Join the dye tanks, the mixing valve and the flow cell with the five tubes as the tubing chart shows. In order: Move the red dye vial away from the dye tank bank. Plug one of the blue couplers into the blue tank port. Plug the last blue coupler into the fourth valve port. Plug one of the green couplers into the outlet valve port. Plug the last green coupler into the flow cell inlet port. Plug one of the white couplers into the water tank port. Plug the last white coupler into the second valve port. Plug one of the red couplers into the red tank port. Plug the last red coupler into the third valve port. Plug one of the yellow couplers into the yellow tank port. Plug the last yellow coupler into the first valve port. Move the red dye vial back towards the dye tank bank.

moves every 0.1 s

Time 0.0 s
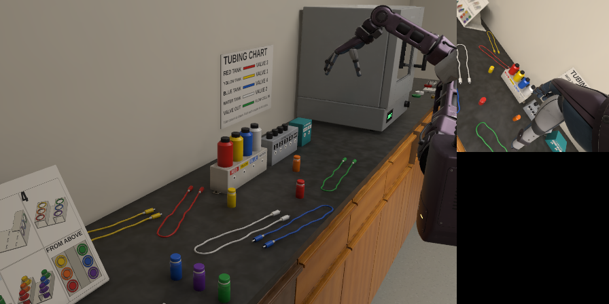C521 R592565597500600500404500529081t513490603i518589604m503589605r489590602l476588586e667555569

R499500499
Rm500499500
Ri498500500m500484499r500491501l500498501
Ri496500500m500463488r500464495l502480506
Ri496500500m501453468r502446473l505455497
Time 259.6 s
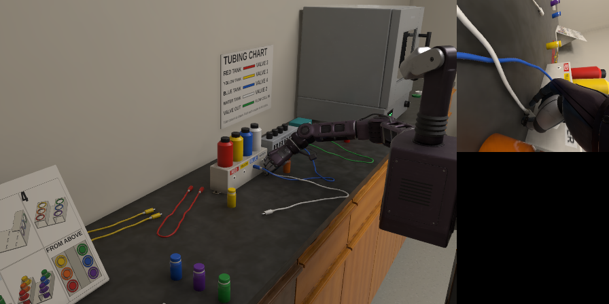C521 R540663623458582539432500427012t512522604i513556605m505536562r492534555l482533550e629612595

R500501498500499500500
Ri499501501
hold
Rt501501500
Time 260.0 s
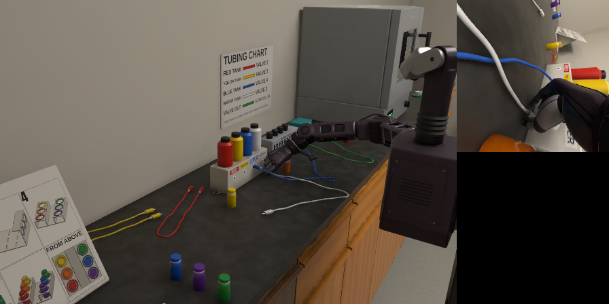C521 R540663623457582539433500426012t512522604i512556605m505536562r492534555l482533550e629612595

R499500499500499500500i500502500
R499498499500497500500
R499498500500494500500
R499498500500494500500
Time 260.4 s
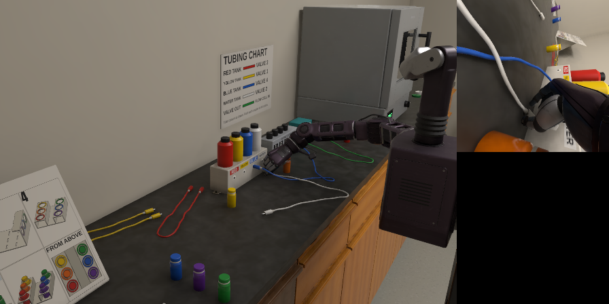C521 R539663623456582537436500423012t513522604i513557605m505536562r492534555l482533550e628612594

R500500500500495500500i500499500
R500501499
R500502499
hold
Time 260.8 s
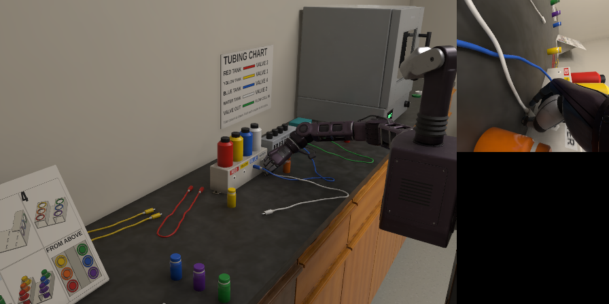C521 R539663624454582535439500421012t512522604i513557605m505536562r492534555l482533550e627613594

hold
R500501499500500499500t500505500i500495500
hold
Ri500494500
R500502500t500505500i501493500
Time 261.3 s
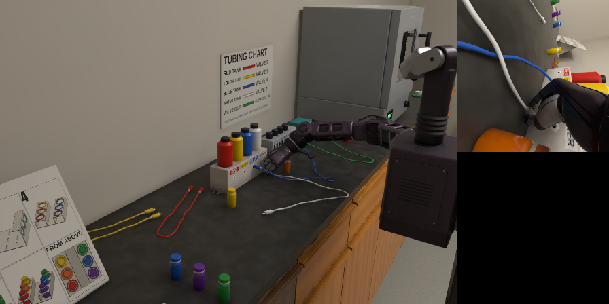C521 R539663623454582535439500421007t512526604i512554606m505536562r492534555l482533550e626613594

Rt500504500i501492499
R500501500t500504500i501491499
R501499500t501503499i502492498
R502493499t501509497i502487496m500500498r500500499l500500498
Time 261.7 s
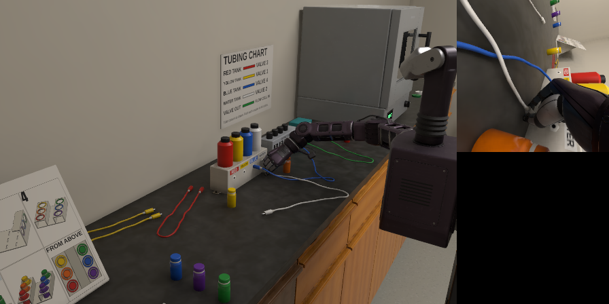C521 R539663623454582535439500421003t512528605i513551607m505536562r492534555l482533550e626613594

R503488497t502515494i503483493m500500497r500500497l501500498
R504483495500499498500t501513496i501489496
R505483494500499496500t501508498i501494498m500500497l501500498
R504485496499498494500r500500498
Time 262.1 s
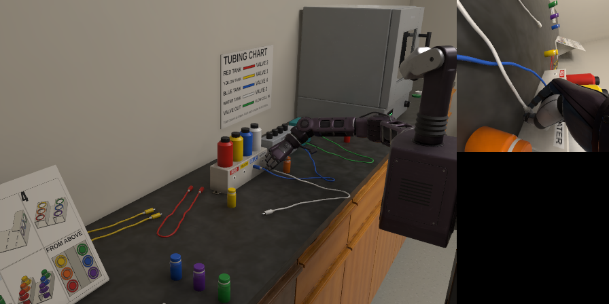C521 R541658622456583534440502420003t513528605i513550606m505536559r492534553l483533548e628610595

R503488498499498493500m500500497r500500498l500500498
R501489499499498493500r500500498l500500498
R502490499499499493500
R502490499499499493500m500500498r500501498l500501499
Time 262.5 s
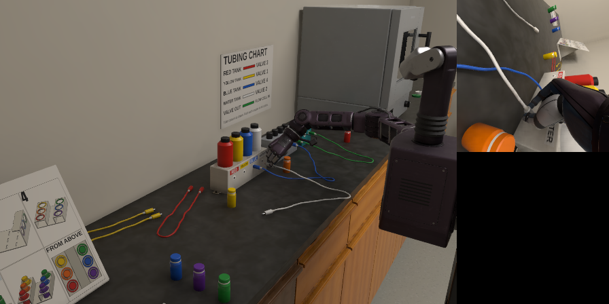C521 R542654622463587532442505419003t513528605i513550606m505537557r492534550l482533546e625607595

R502491499500499493500
R501494499
hold
hold
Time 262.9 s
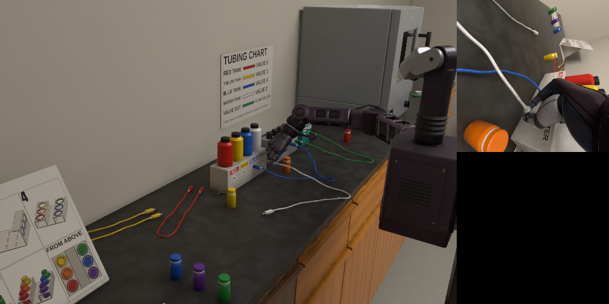C521 R542652622469590532443509418003t513528605i513550606m505537555r492535549l482534545e623605595

R499499499499501499500
R496499500499502498500e492496499
R494499501499503498500
R494499501499503498500
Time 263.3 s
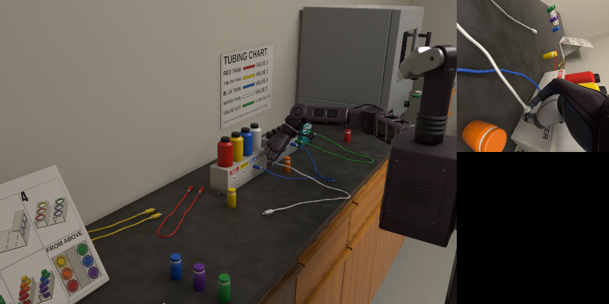C521 R541652623471591531442509419003t513528605i513550606m505537555r492535549l482534545e621604594

R495500501499502498500
R495500502499501498500
R494500502499501499500
R494499502
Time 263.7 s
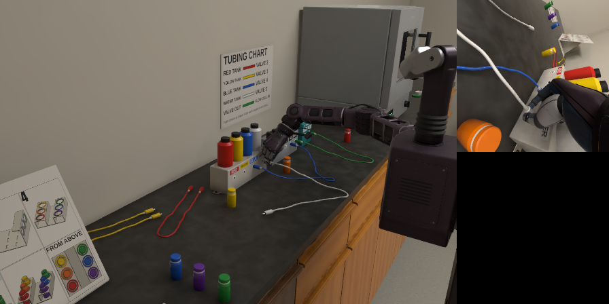C521 R539652624474592530440509421003t513528605i513550606m505537555r492535549l482534545e616604594

R496499501
Rt499508497i502492497m500501500l500501499
Rt498510497i501490497m500501499r499501499
Rt498511496i501489496m500501498l500501498
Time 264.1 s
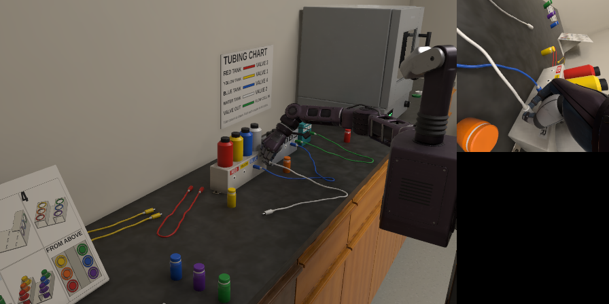C521 R538652625474592530440508421003t514528605i514550606m505537555r492535549l482534545e615604593

Rt499513496i502488496r500501498
R499499500t499515495i502485495
R498499501t500515494i503485494
R496499501t499515494
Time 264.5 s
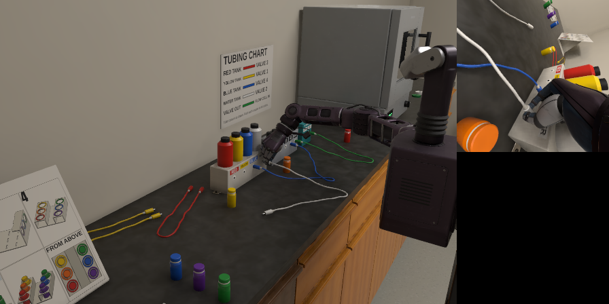C521 R538652625474592530440509421002t514529604i513550606m505538553r492536547l482535543e614604593

R496500501i503484494
R496500501t499514495i502485494
R497500500
hold
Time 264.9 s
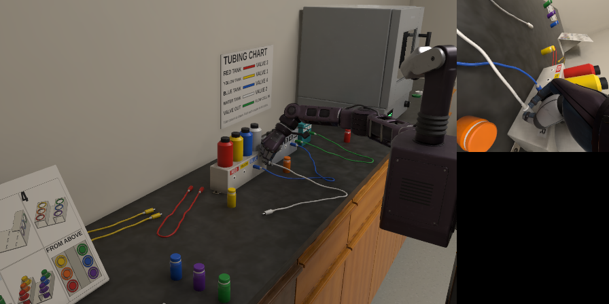C521 R538652625474592530440509421002t514529604i515549606m505538553r492536547l482535543e613604593

hold
hold
R499499501
hold
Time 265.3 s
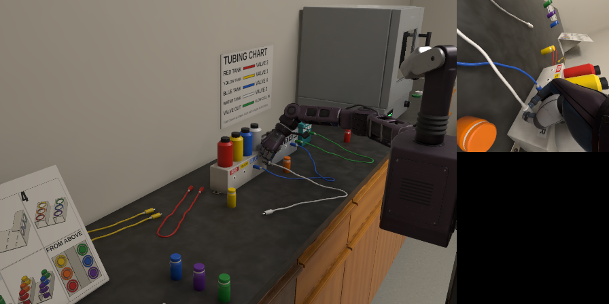C521 R537652625474592530440509421002t514529604i515549606m505538553r492536547l482535543e613604593

R498499500
hold
hold
hold
R499499499t499507498i500493498
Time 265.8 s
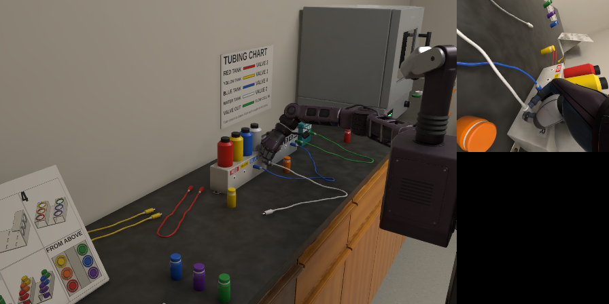C521 R538652625474592530440509421002t514529604i515549606m505538553r492536547l482535543e613604593

R501499498t500499500i500501500
Rt500498500i500502500
Rt500496500i500504500
Rt500490500i500511500m500499503r500500501l500500501
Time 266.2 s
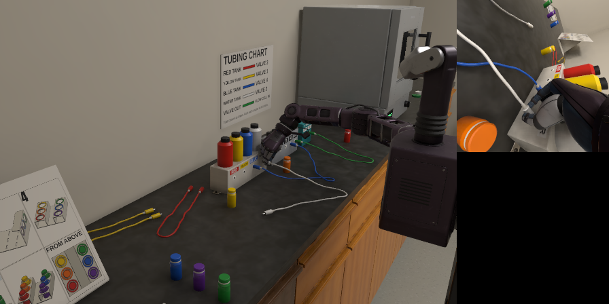C521 R538652625474592530440509421006t514526604i515552606m505538553r492536547l482535543e614604593

R500498498t499490500i499510499m500499506r500499503l501498503
R502491497t499494500i499506499m500499506r500497504l500498504
R503484497t499498500i498501500m500500505r500498505l500499502
R505481496m500500504r500500503l500500501
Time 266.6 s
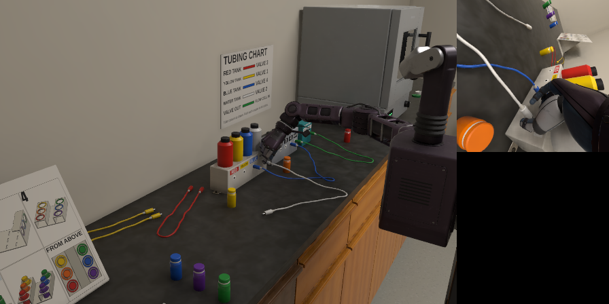C521 R538649625474592530440509421018t513518604i514561605m505537560r492533551l482533546e615603593

R507484494i499500500r500501503l500500501
R505489495r500500503
Rr500500502l500500501
Rl500500501
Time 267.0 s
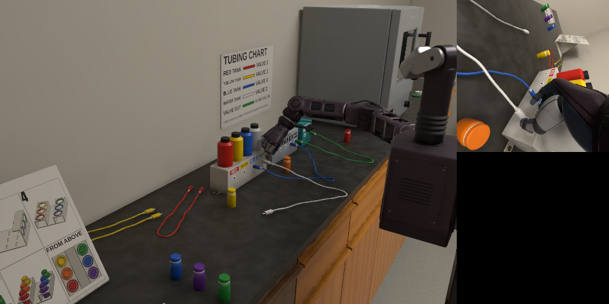C521 R540645624474592530440509421019t513518604i513561605m505536562r492534555l482533547e618601594

Rl500500501
Rl501500503
Rt499499500i500501500m500500501
Rt499494501i501508502m499501510
Rt499484501i503518501m499509527
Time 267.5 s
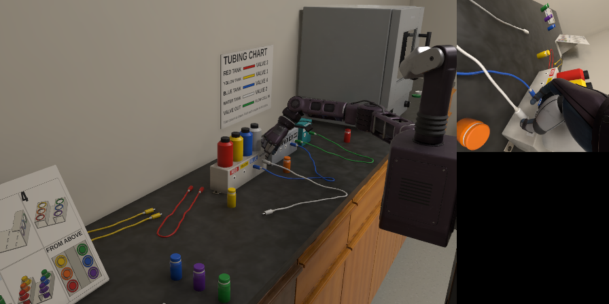C521 R540645624474592530440509421021t513516605i513563606m505536565r492534555l482533550e618601594

Rt500476499i503523499m499533539
Rt500478498i505519498m500550532
Ri505512498m501539516
Rm501524503
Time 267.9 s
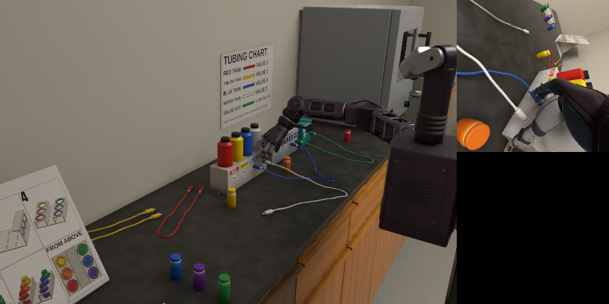C521 R540645624474592530440509421080t512492604i518588605m504580606r492534555l483533550e618601594

Rm501510499
hold
Ri500499500m500500499
R501499498501500501500t500511501i500488501m500487500
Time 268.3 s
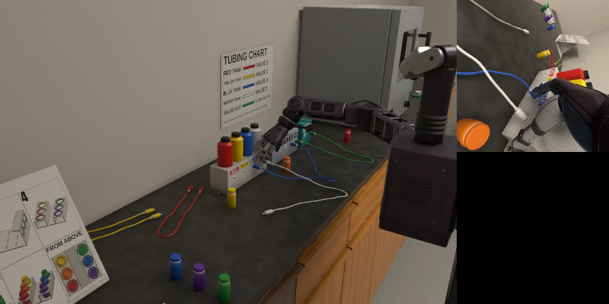C521 R540645624474592530440509421081t512490603i520587605m505589605r492534555l483533550e618601594

R501500498502499502500
R501501498503499502500t500514500i500491499m500487500
R500502498504499502500t500511500i500493499m500488500
R500502499504499503500t500512500i500490500m500488500
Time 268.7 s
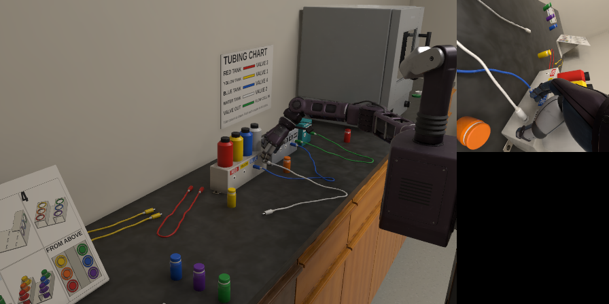C521 R540646624471590533440510420056t512505604i520574605m505572605r492534555l483533550e620602594

R500502498503499503500t500514500i500488500m500488500
R500501499503499503500t500512500i500488500m500489500
R500501498504499502500t500509500i500495500m500495500
R500501499504499502500t500503500i500495500m500496500e506498501
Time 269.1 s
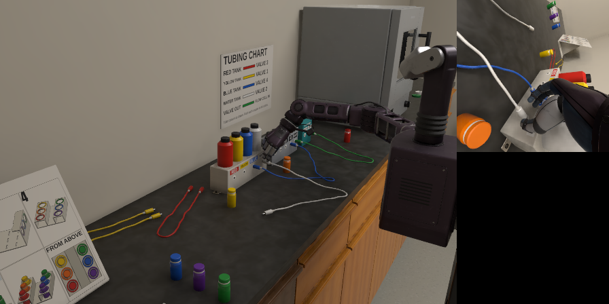C521 R539647624468587537441511420029t512519605i520561605m505559605r492534555l483533550e622602595

R501502498503499503500t500499500i500499500m500499500
R501501499503499503500t501508498i500493499m500494499l500500499
R501502498503499503500t500502500i500498500m500499500
R500501498504499502500t501512497i499494498m500495498r500500499
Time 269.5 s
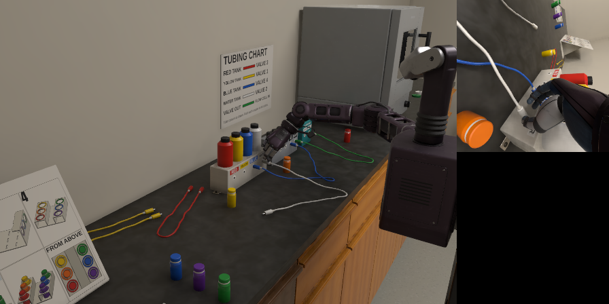C521 R539647624464584540442513420020t513524604i520556605m505555605r492534555l482533550e624602595

R500501498504498502500t500497501i500501501m500502501r500500501
R500501499503498503500l500500501
R500502499503499503500i501503501
R500502498503499503500
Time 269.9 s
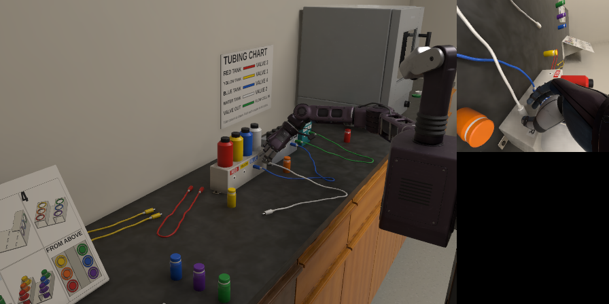C521 R539648624460581543443514419023t513522604i520557606m505557605r492534556l482533550e626603595

R501502498503499502500m500501500
R501501498503499502500
R500501499504499503500
R500502499504499503500
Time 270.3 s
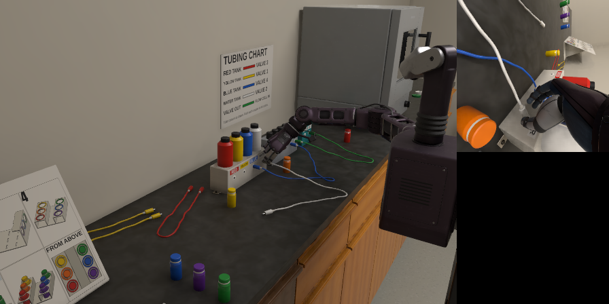C521 R539649624457578546443516419025t513521605i520558606m505558606r492534556l482533550e628604595

R499504499503498503500
R499507499502499502500
R498509500
R498508500
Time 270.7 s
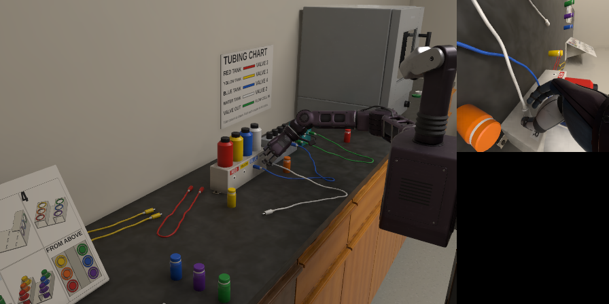C521 R539652624455575547444517419025t513521605i520558606m505558606r492534556l482533550e629606595

hold
hold
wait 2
Rt500502500i500498500m500498500
Rt500506500i500494500m500494500
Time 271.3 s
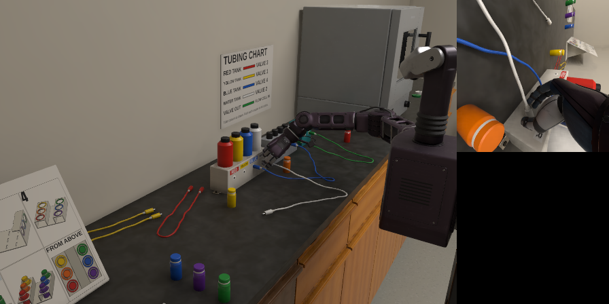C521 R538653625455575548444517419024t513521605i520557606m505558605r492534556l482533550e628606595

hold
Rt500505500i500494500m500494500
Rt500505500i500494500m500494500
Rt500505500i500494500m500494500
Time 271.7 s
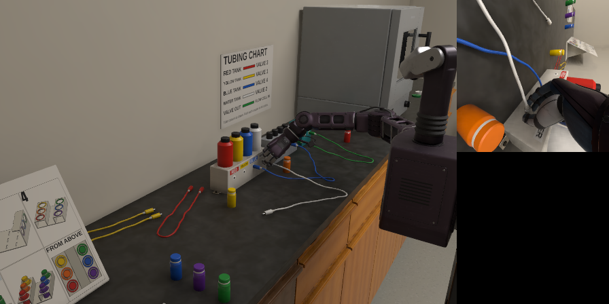C521 R538653625455575547444517419011t513527605i520551606m505550606r492534556l482533550e628606595

Rt500501499i499498499m500498499
Rt501513496i498494498m500495497r500500498l500500499
Rt503524490i497489495m499490494l500500498
Rt504530486i497486494m499487493r500500497
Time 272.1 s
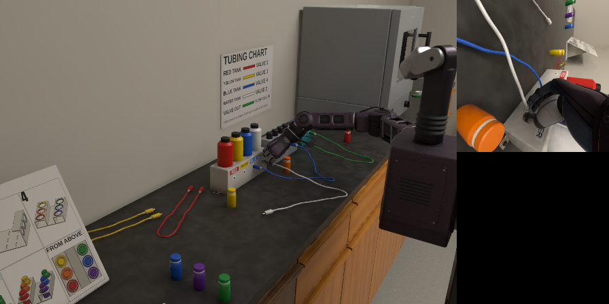C521 R538653625455575548444517419009t513528605i520549606m505549605r492534555l482533550e628606595

Ri497485493l501500498
R500498499i498484493m500486493r499500498l501500498
R500498500i498484493r499500498
R500498500r500500498l500500498
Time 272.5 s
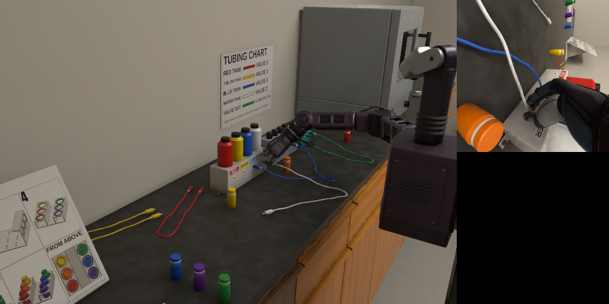C521 R538652625454575548444517419007t513529604i522548605m509548605r492534552l483533547e628606595

hold
Rr500500498l500500498
hold
hold
R497500501i497485494m496485492r500501498l500501498
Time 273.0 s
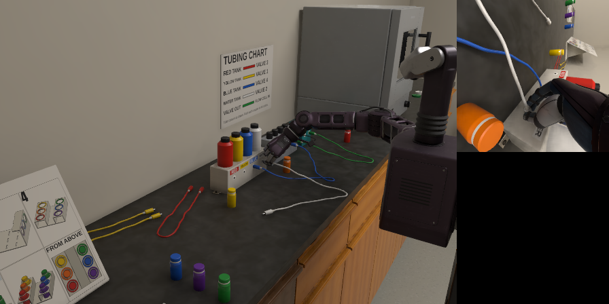C521 R538652625455575547444517419007t513529604i520549605m509549605r492534550l482533545e628606595

R494501503
R492501505
R491501506t503526487i496483492m504488493r500501499l500501499
R491502508
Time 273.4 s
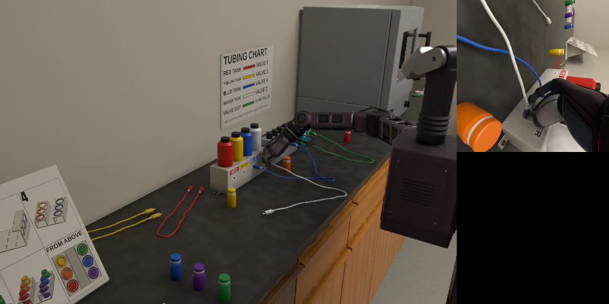C521 R537652625454576547444517419005t516532603i520551606m501548605r492535548l482534543e625607595

R491503508t499524488i497481491m504487493
hold
R494504505t494524489r499501499
R496505504t494525488i496483493
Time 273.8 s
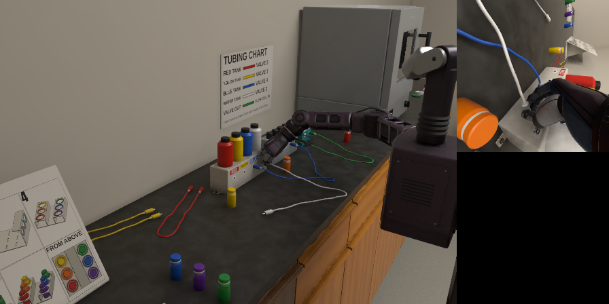C521 R536652626454575547444517419007t518530604i523550606m509549605r492536547l482535543e624607595

R496504504501500500500
R496504505
R496503504t498526488i494485494
hold
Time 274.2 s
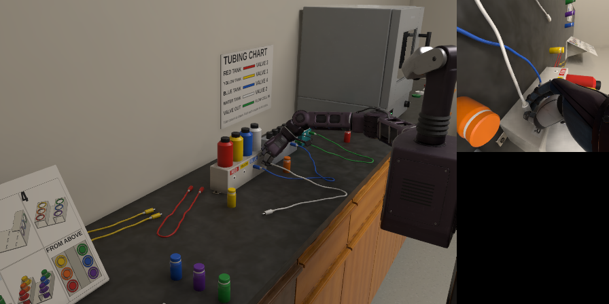C521 R536652627454575547444517419006t513530604i523549605m509549605r491536547l482535543e624607595

R496502503
R498501501
R501500498t501526488m496485492
R503500497
